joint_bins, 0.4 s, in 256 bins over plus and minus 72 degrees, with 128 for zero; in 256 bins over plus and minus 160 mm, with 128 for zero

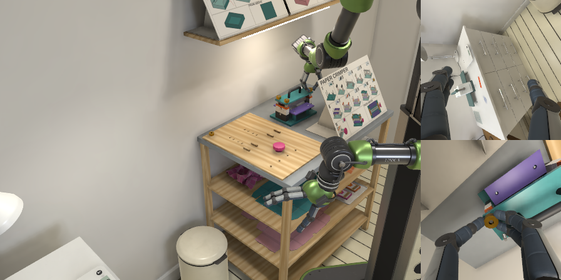R joints 88 23 61 -37 -84 -88, 35 -750 135, 5 -1 -100, 100 7 5, 15, tips 0 -18 144, 12 14 145, -12 15 146. L joints -5 -26 121 0 -85 0, 416 191 198, 76 -7 -65, -64 6 -76, 126, tips 0 75 145, 12 -74 147, -12 -74 147. Torso joints 838. Base. Camera 676 1038 996, -6 -85 -52, -99 10 -6

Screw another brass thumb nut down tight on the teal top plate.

132 144 101 152 99 198 1 128 128 128 128 128 128 128 128 128 128 128 128 128 128 128 255 128 128 128 128 128 128 128 128 128 128 128 128 128
